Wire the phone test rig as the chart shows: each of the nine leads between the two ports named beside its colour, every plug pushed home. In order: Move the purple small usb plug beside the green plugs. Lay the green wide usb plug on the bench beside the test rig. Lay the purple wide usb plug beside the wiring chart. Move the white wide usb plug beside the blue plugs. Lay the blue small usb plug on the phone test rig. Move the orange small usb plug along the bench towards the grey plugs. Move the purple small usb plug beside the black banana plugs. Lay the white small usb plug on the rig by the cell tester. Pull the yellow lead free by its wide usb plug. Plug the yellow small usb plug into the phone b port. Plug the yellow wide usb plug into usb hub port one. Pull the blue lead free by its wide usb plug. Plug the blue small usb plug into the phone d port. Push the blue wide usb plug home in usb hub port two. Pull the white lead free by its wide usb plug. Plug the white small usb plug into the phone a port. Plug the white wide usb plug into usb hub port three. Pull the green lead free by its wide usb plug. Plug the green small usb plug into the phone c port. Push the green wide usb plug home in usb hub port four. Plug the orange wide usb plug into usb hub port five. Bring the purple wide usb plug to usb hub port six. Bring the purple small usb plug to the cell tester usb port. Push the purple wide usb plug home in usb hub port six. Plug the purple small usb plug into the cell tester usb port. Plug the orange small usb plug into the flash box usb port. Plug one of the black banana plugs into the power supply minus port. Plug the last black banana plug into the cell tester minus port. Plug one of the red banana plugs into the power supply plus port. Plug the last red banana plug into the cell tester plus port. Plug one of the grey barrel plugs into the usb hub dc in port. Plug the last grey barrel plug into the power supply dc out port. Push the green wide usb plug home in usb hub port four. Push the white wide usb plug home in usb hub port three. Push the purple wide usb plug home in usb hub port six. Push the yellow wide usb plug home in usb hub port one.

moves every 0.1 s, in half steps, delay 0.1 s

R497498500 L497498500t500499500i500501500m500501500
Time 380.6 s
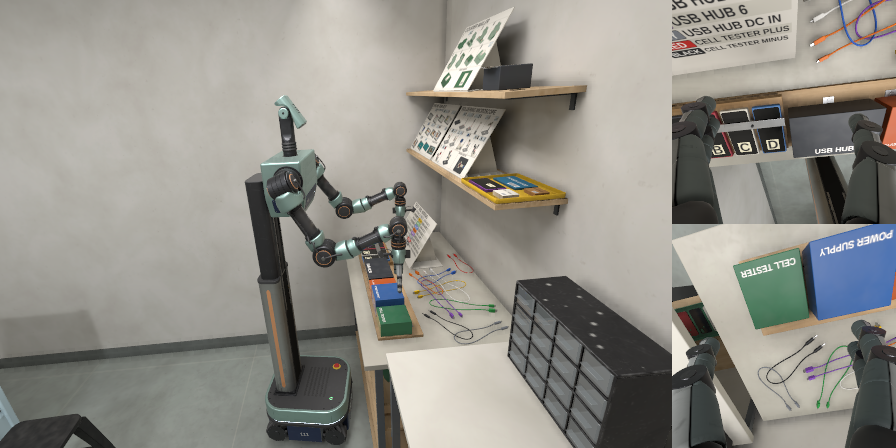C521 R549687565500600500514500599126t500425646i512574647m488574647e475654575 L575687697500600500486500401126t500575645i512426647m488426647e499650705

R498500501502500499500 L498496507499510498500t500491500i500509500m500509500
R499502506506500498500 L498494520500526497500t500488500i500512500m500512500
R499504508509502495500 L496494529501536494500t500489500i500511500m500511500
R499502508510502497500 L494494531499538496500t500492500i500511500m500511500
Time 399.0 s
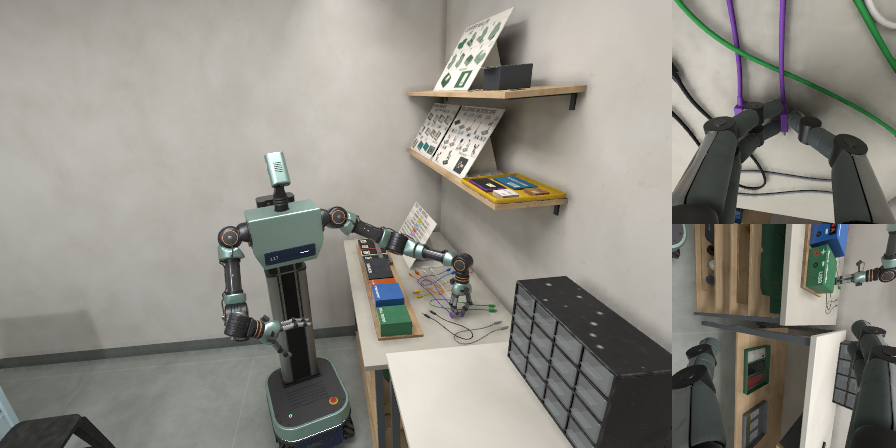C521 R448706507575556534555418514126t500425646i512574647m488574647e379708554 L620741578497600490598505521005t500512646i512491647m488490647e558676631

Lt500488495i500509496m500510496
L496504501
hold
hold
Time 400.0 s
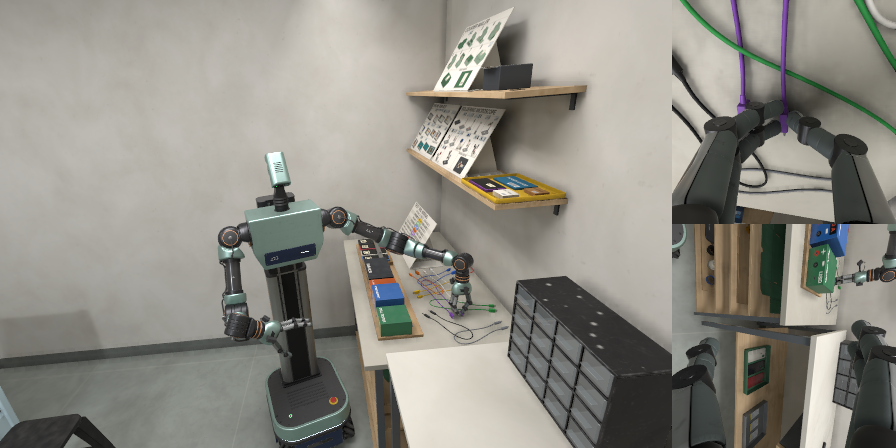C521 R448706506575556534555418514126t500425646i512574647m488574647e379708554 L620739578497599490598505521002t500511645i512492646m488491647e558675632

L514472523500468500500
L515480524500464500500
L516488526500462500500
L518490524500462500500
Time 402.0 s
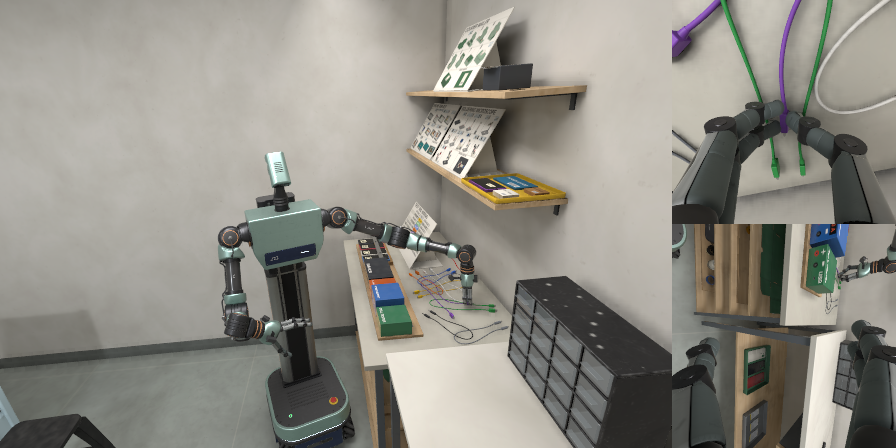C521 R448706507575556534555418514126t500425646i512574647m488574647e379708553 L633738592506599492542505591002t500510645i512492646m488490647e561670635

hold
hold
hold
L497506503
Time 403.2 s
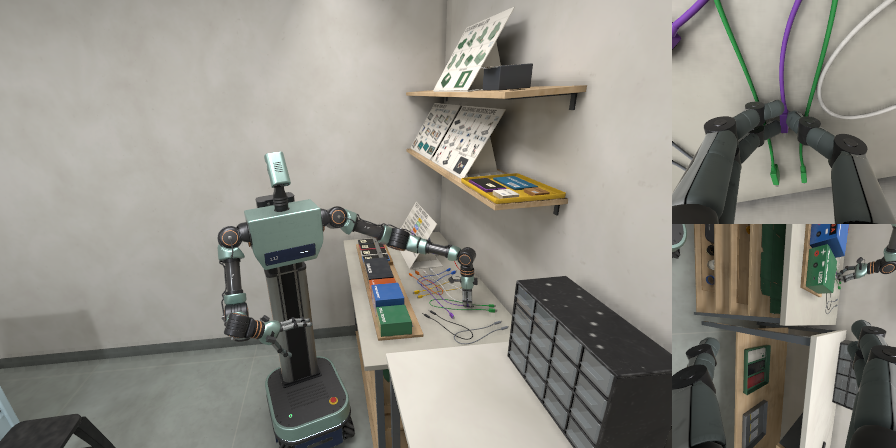C521 R448706507575556534555418514126t500425646i512574647m488574647e379708554 L634741591506599491542505591002t500510645i512492646m488491647e560671633

Lt500494497i500504498m500505497
Lt500501499i500497500m500498499
Lt500506500i500493501m500494500
L496502501t500506501i500492501m500493501
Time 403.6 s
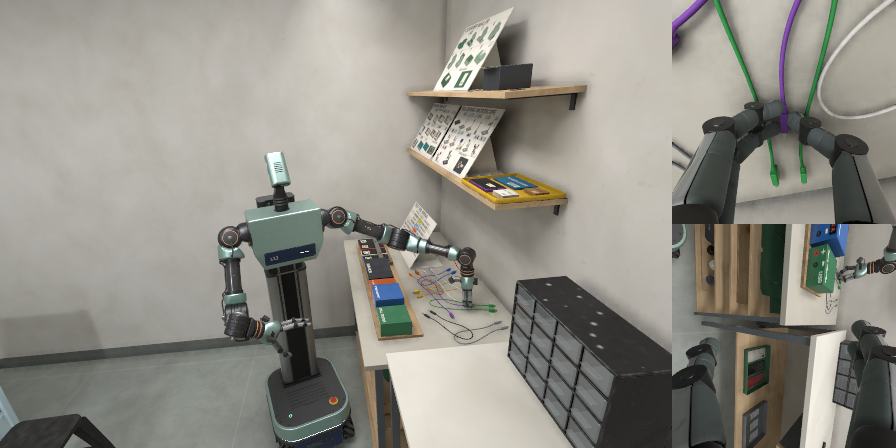C521 R448705506575556534555418514126t500425646i512574647m488574647e379708553 L634741592506599491542505591004t500512645i512491645m488490646e560671633

Lt500507501i500493501
Lt500507502
Li500496501m500499500
Lt500506502
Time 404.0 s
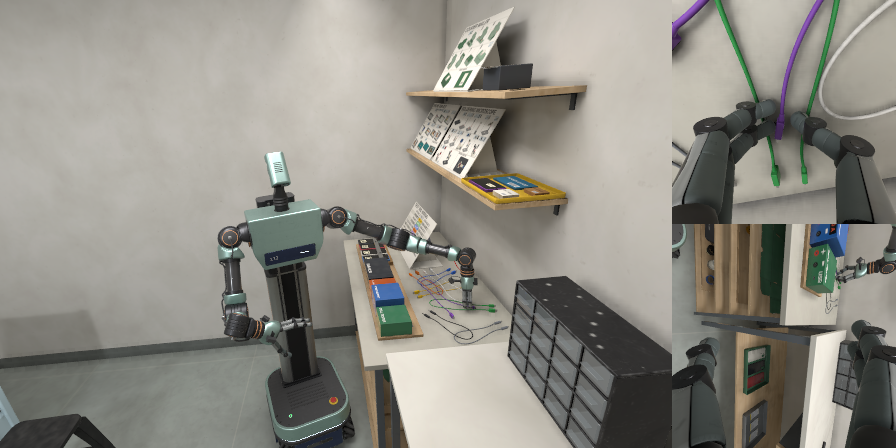C521 R448705506575556534555418514126t500425646i512574647m488574647e379708553 L633741591506599492542505591015t500515644i512484646m488484647e560671633

Li500499500
hold
L497498503t500506502
R500490500 L497484503i500501500
R499482498 L498466504t500506502
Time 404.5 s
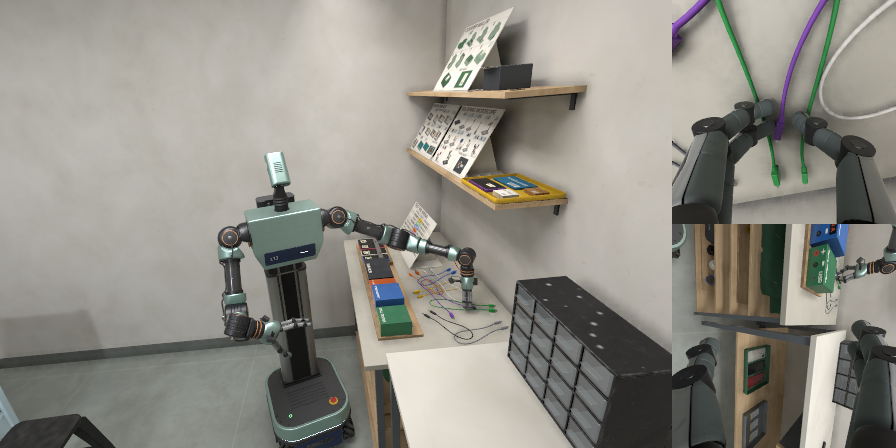C521 R448705506575556534555418514126t500425646i512574647m488574647e379708553 L633741591506599492542505591017t500517645i512482647m488484647e560671633

R499478498500502497500 L500446503t500499500
R496480498 L498432501499498498500t500497499
R496480498502502499500 L504424502497494497500t500496499
R499478498502502499500 L513416500493488495500
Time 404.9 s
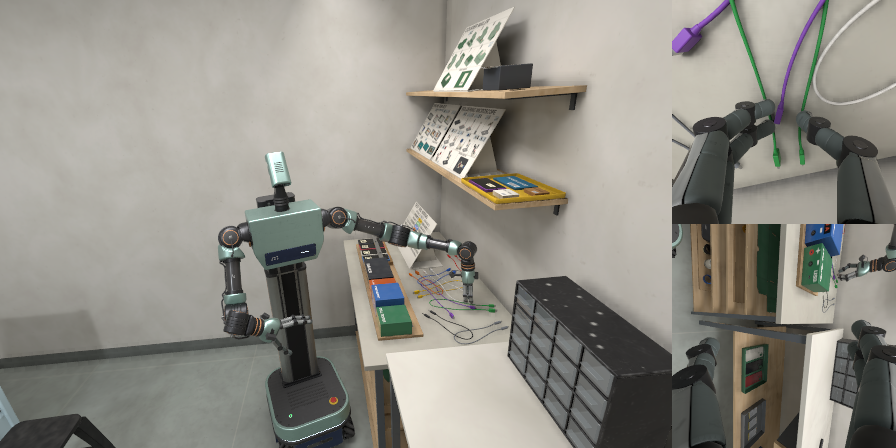C521 R448702506576556534555417513126t500425646i512574647m488574647e379707552 L634731591506599492542505591020t500520646i512483647m488484647e562667637

R500480497 L524412498489480493500
R500480497500500497500 L529408497487474490500
R499480498 L527406495485472489500
R497480500500502497500 L523408496485474489500
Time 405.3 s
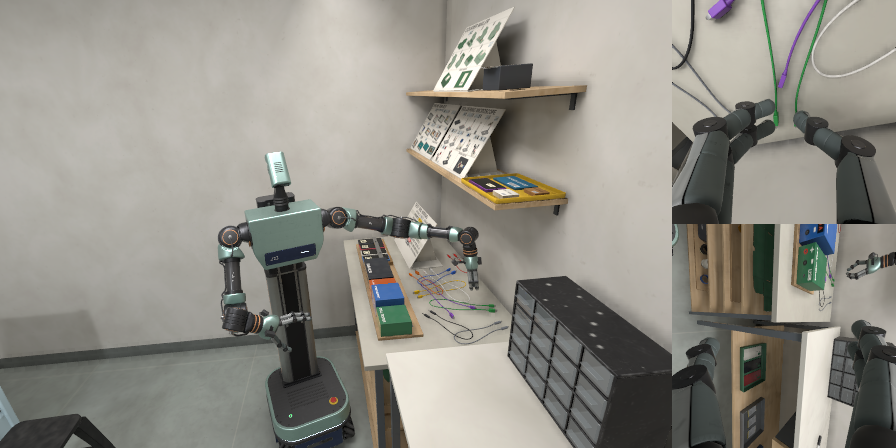C521 R449698505577555534554417512126t500425646i512574647m488574647e379706550 L639714591513598486530509595017t500518646i512483647m488484647e564659641

R496486501 L513440500491484492500
L501476502
hold
hold
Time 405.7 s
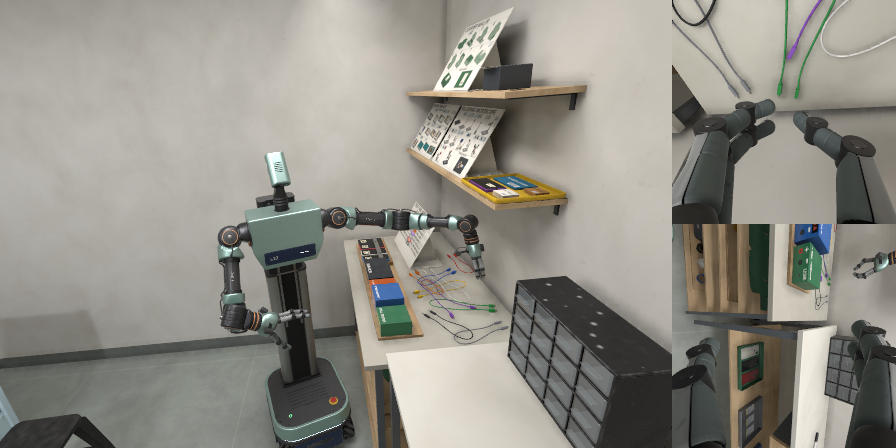C521 R448695505578554533553416511126t500425646i512574647m488574647e379705549 L643701590520596482518514597017t500518646i512483647m488484647e565652645

hold
hold
R497498503
hold
L495498504
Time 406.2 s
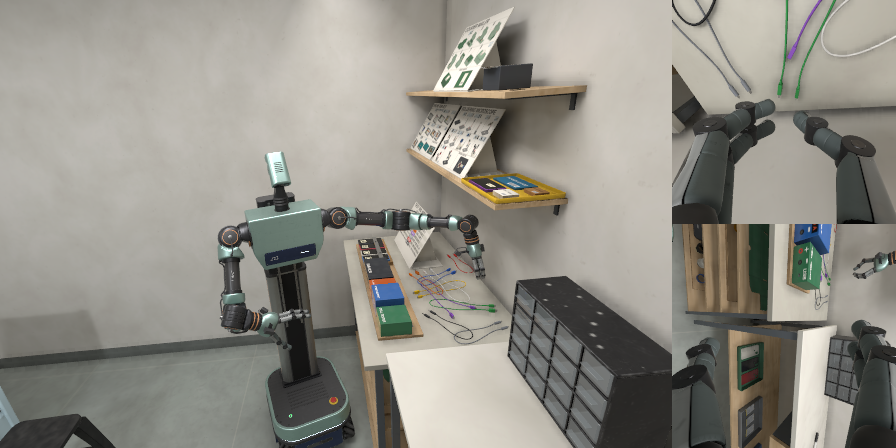C521 R448695505578554533553416511126t500425646i512574647m488574647e379705549 L643701590520596482519514597017t500518646i512483647m488484647e565652645

hold
hold
hold
B498504496
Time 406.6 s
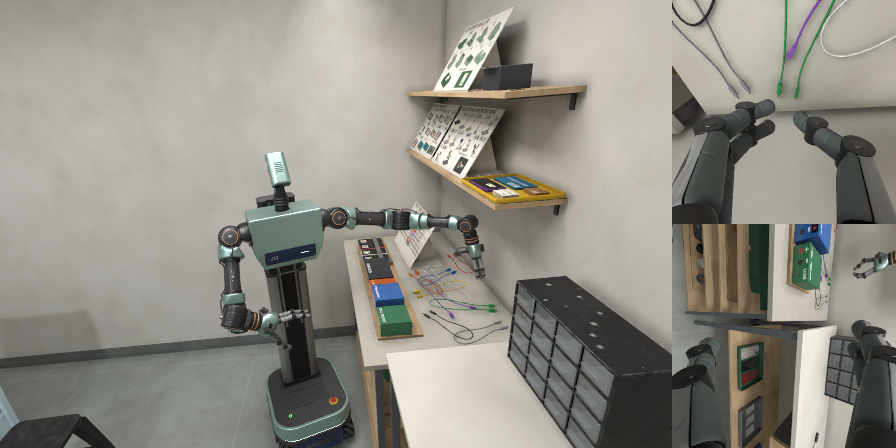C521 R449695505578554533553416511126t500425646i512574647m488574647e379705549 L643702590520596482519514597017t500518646i512483647m488484647e565651645

B492515484
L497498503 B485529470
L502502509498500501500 B480538461
L505504512 B480537462
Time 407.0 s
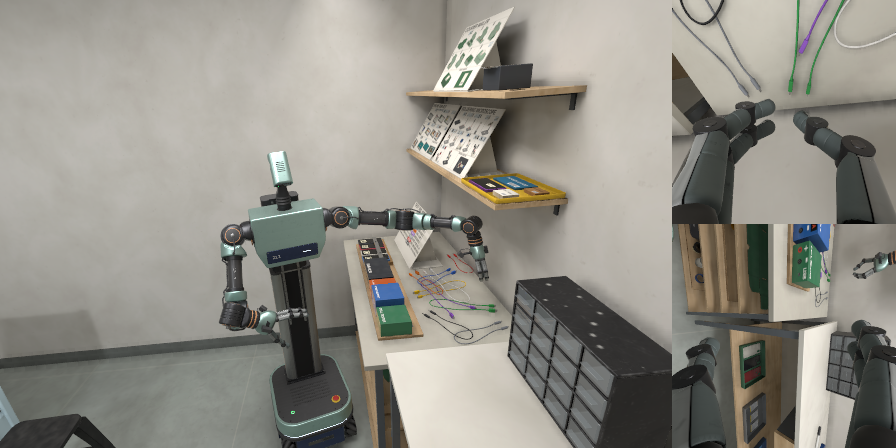C521 R446696509580553529553416508126t500425646i512574647m488574647e380705556 L645701583519596481524514596017t500518646i512483647m488484647e570651644

B485528470
B493513486
hold
hold
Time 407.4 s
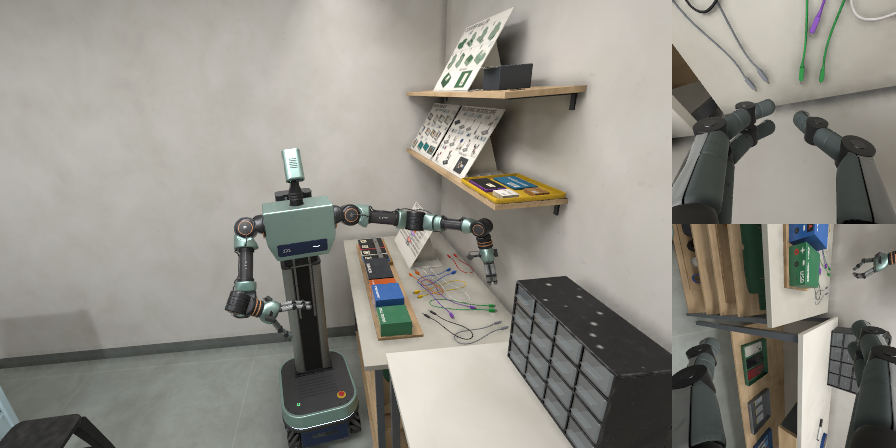C521 R448695518581554523554416505126t500425646i512574647m488574647e384705570 L651702577516596479531515594017t500518646i512483647m488484647e581652641

hold
hold
hold
hold
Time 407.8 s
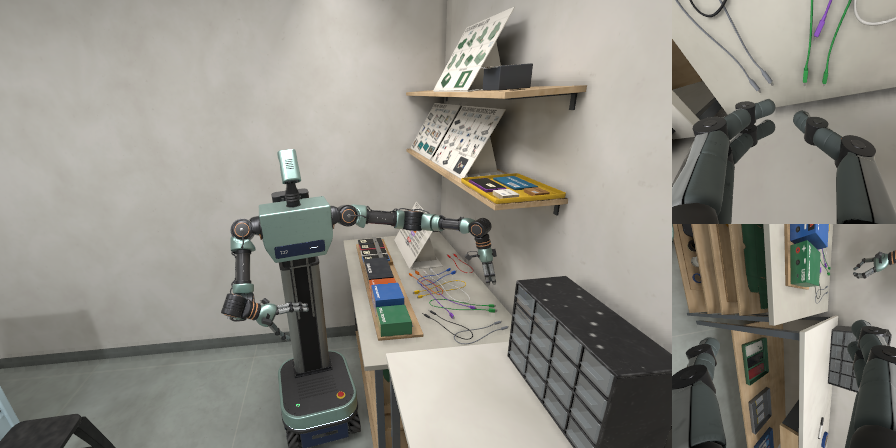C521 R446695517581554523554416505126t500425646i512574647m488574647e383705569 L650702576517596479531515594017t500518646i512483647m488484647e580652641

hold
hold
hold
hold
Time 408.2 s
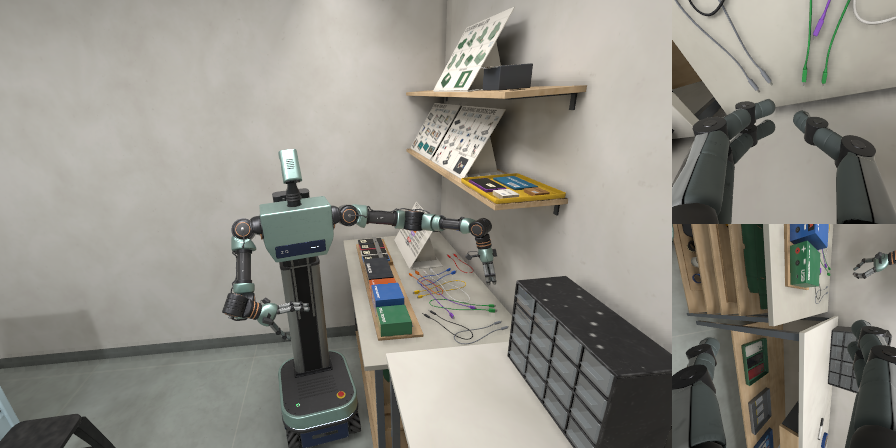C521 R446695517581554523554416505126t500425646i512574647m488574647e383705569 L650702576517596479531515594017t500518646i512483647m488484647e580652641

R500502503 L498504504
R500516503e502518499 L497516503e500522497
R497534503e502536499 L496532501e500538497
R496544501e502544499 L496540501e499546498
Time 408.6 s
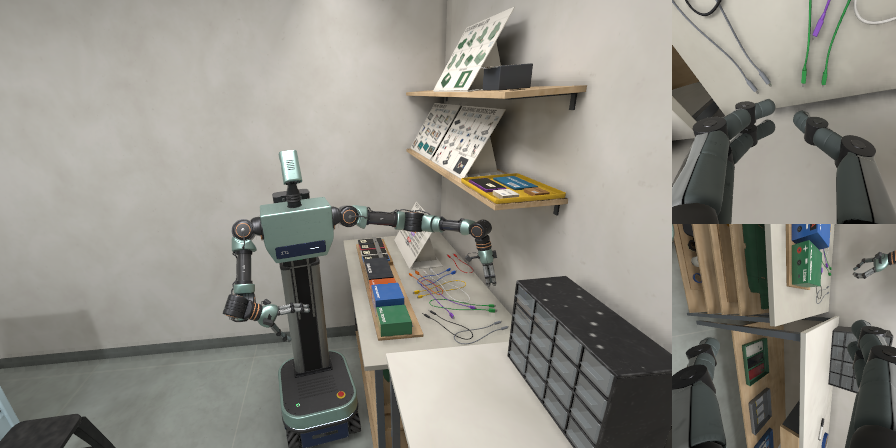C521 R447698517581554523554416505126t500425646i512574647m488574647e383707570 L650705577517596479531515594017t500518646i512483647m488484647e580653641

R497540500e502542499 L497538503e499544498
R498534501e502538496 L497532503e499540498
Re502520496 L495514504
R497502503
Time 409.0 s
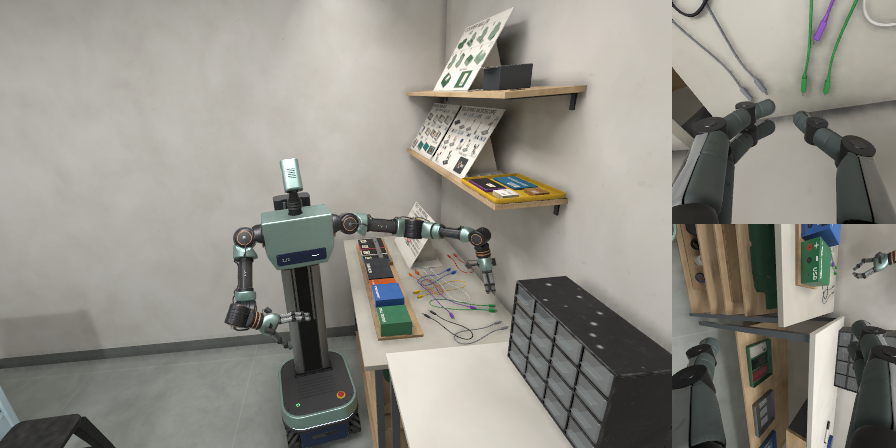C521 R447706517581554523554416504126t500425646i512574647m488574647e383715570 L650713576517596479531515594017t500518646i512483647m488484647e580662641

hold
L497498503
hold
L498502504
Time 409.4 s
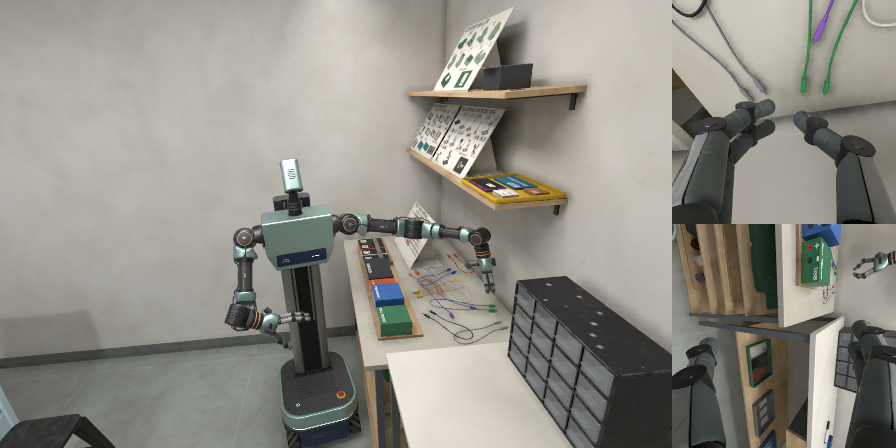C521 R446706517581554523554416505126t500425646i512574647m488574647e383716569 L650712576517596479531515594017t500518646i512483647m488484647e580662641

L506534511496492498500
L514566517492486496500
L510554515493488495500
L505522509
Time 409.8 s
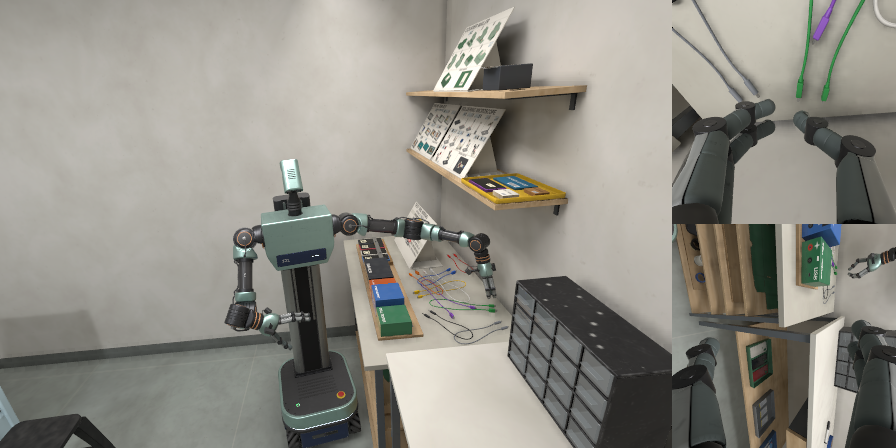C521 R446706517581554523554416505126t500425646i512574647m488574647e383716569 L652722578520595477525517595017t500518646i512483647m488484647e580663643

hold
hold
hold
hold
L498522504
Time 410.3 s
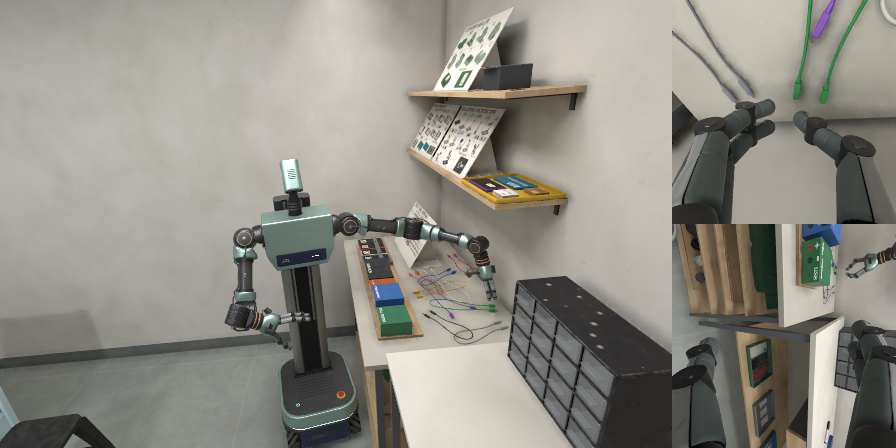C521 R446706517581554523554416505126t500425646i512574647m488574647e383716569 L653723578521595477524518595017t500518646i512483647m488484647e580663644

L502548506
L504562507
L505558506
L502544506
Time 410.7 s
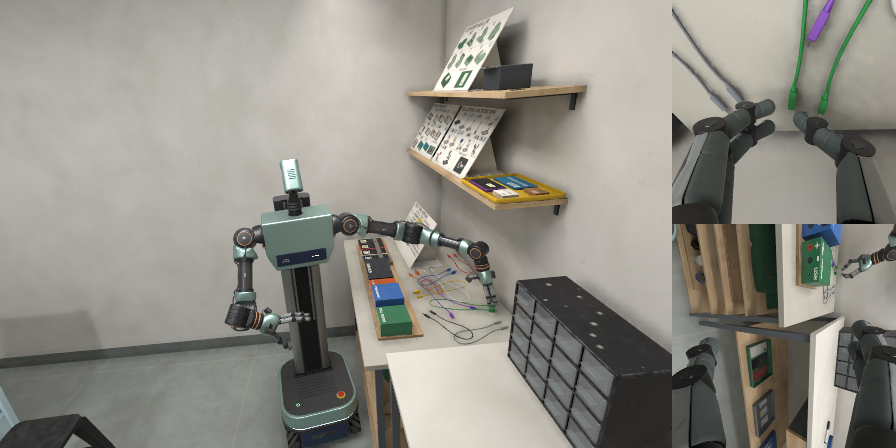C521 R447706517581554523554416505126t500425646i512574647m488574647e383716569 L654731579521595477524518595017t500518646i512483647m488484647e578669641

L498528504500500500500
L497516503
L496514501
hold
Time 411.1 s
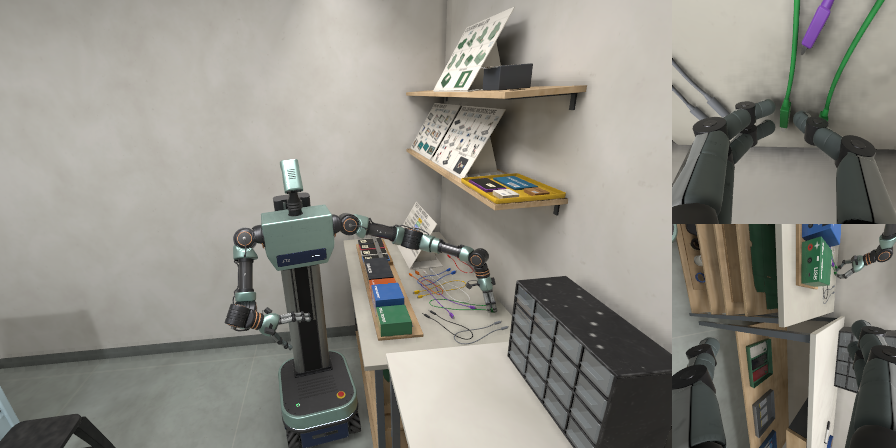C521 R447706517581554523554416505126t500425646i512574647m488574647e383716569 L654739580520595477524518595017t500518646i512483647m488484647e577674638

L497502503
hold
hold
L496504501t500497500i500504500m500504500
L496506501t500496500i500505500m500505500
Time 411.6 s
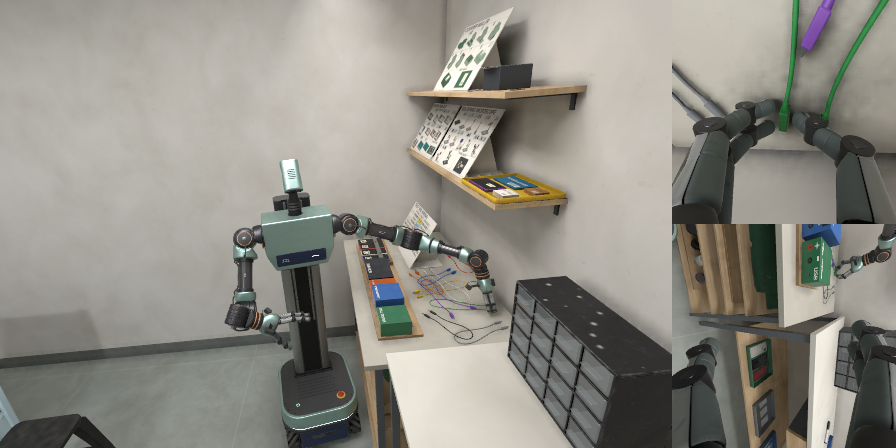C521 R446706517581554523554416505126t500425646i512574647m488574647e383716570 L654740580521595477524518595016t500517645i512483647m488484647e577675638

L496506501t500496500i500505500m500505500
Lt500497501i500505500m500505500
L496504501t500497501i500505500m500505500
Lt500502501i500505500m500501500
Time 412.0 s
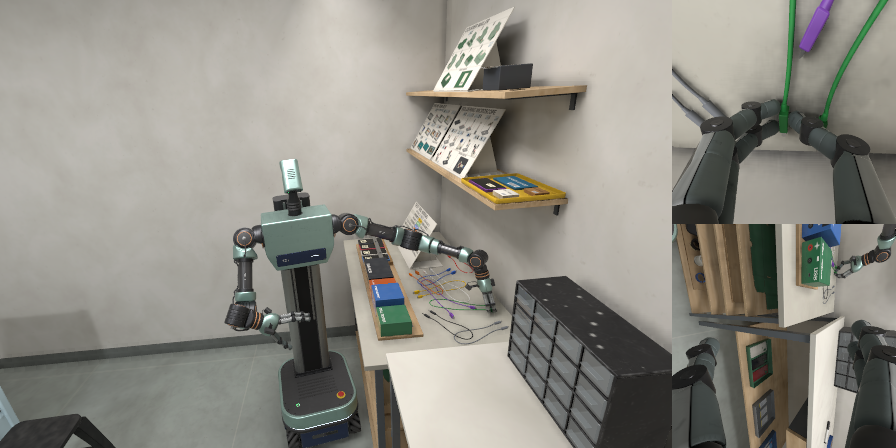C521 R446706517581554523554416505126t500425646i512574647m488574647e383716569 L654740580521595477524517595006t500512645i512489647m488489647e577675638

Lt500498499i500503499m500503499
Lt500493497i500505497m500506497
Lt500489495i500507496m500509496
Lt500490496
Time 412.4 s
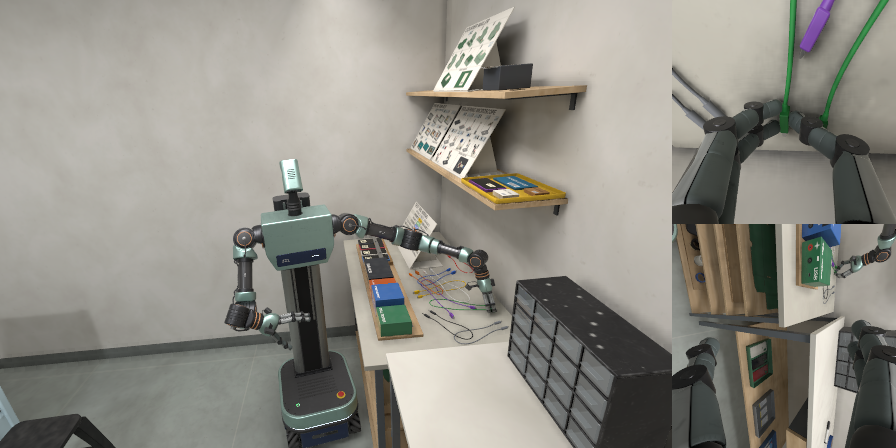C521 R446706517581554523554416505126t500425646i512574647m488574647e383716569 L654740580521595477524517595004t500512645i512490647m488490647e577675638

Li500508497
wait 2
L496488501
L496470501501500502500
L494448499506502501500t500492497i500507497m500507497
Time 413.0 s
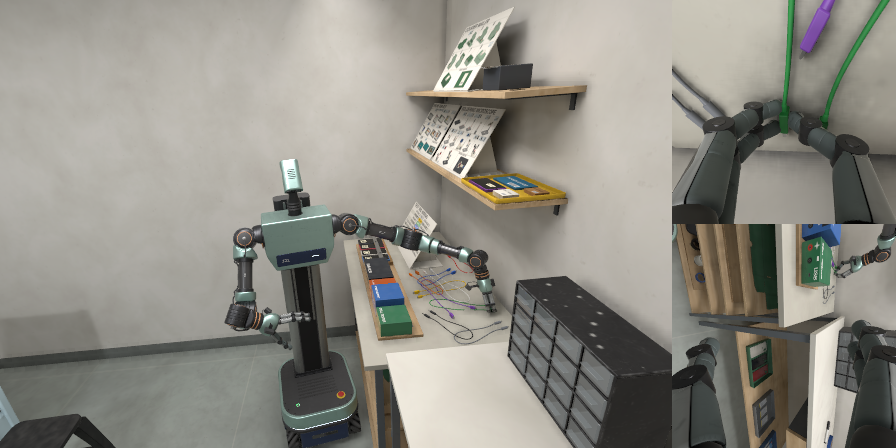C521 R446706517581554523554416505126t500425646i512574647m488574647e383716569 L654740580521595477524518595004t500511644i512490646m488490647e577675639

L488434495513506500500t500494498i500505498m500506498
L480424491521512501500
L470416486527520504500i500506498
L461418481524526506500t500492497i500507497m500507497
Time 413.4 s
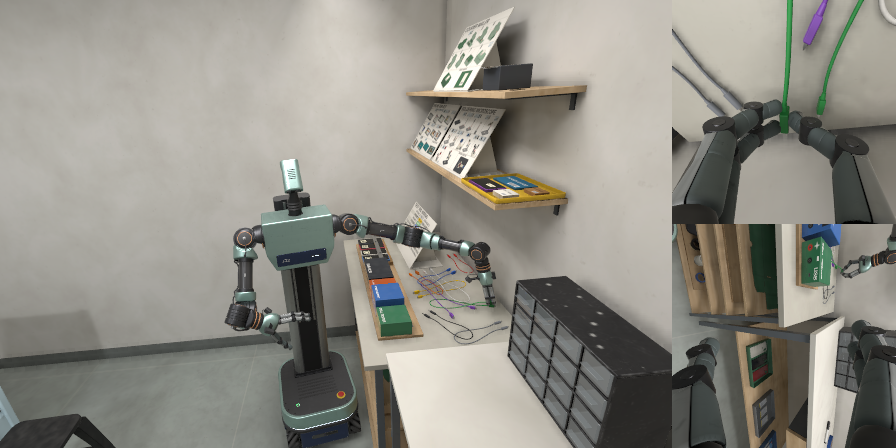C521 R446706517581554523554416505126t500425646i512574647m488574647e383716569 L652728579519597485529509595004t500512645i512490646m488490647e578671637

L454420479518532509500t500491496m500508497
L446426479509534511500t500490496i500508497
L443434482501536510500
L438442482496538511500
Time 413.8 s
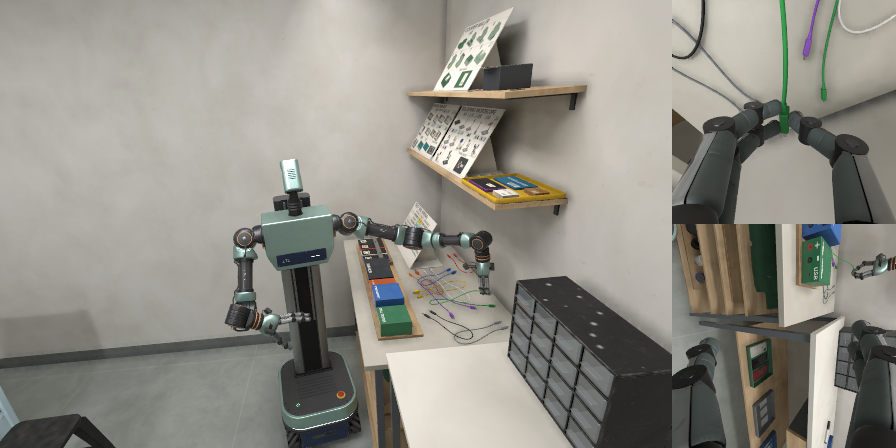C521 R447706517581554523554416505126t500425646i512574647m488574647e383716569 L643712574512599494549499587004t500511645i512490646m488491647e578670630

L434452480495538512500
L425462479495536512500
L414470478496536511500
L409474482495534509500
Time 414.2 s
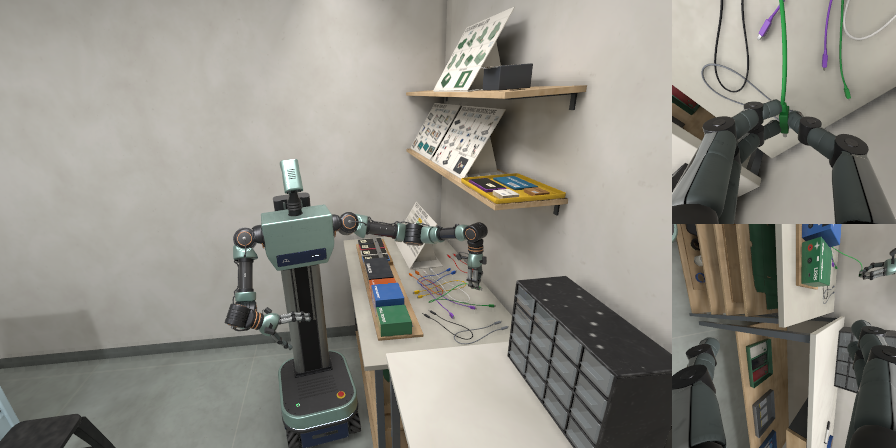C521 R447706517581554523554416505126t500425646i512574647m488574647e383716570 L630702569502599489570506571004t500511645i512490647m488491647e579666634

L407478482493534511500
L407480482493532511500
L408484477493532511500
L414488472493534511500
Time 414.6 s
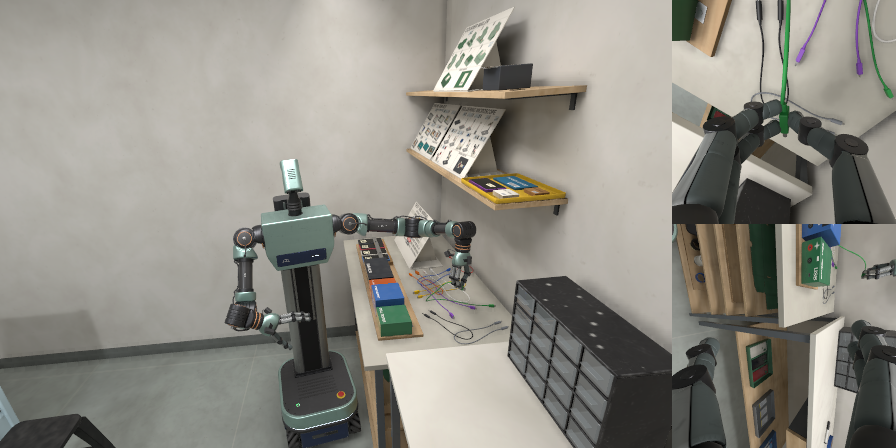C521 R446706517581554523554416505126t500425646i512574647m488574647e383716570 L611697564493599487585513551004t500511645i512490647m488491647e581660641

L419498466493536511500
L434524458493534511500t500492497i500507497m500507497
L449550454492532509500t500494498i500506498m500506498
L460568455494528508500
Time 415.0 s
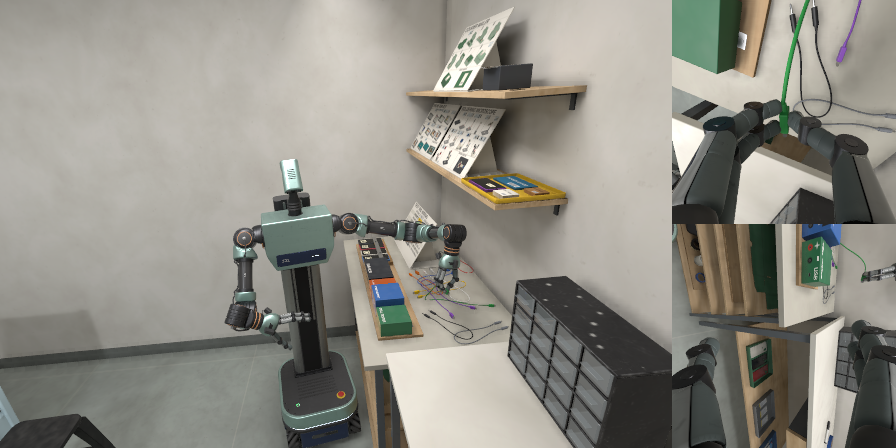C521 R446706517581554523554416505126t500425646i512574647m488574647e383716569 L595698557482597486594521528004t500511645i512490647m488491647e579668636

L470572460494522505500
L472580463491520502500t500493497
L476584468489518499500
L480586473485518492500
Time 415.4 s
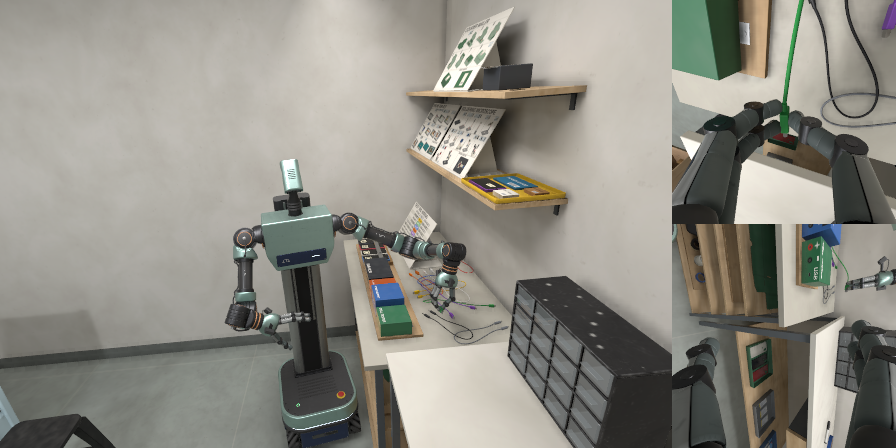C521 R447706517581554523554416505126t500425646i512574647m488574647e383716570 L588714548476596484596526510004t500512645i512490647m488491647e573682627

L483584480481516487500
L487574487484512487500t500491497i500507497m500508497
L493560495490506491500t500490496i500508497
L496534498t500491497
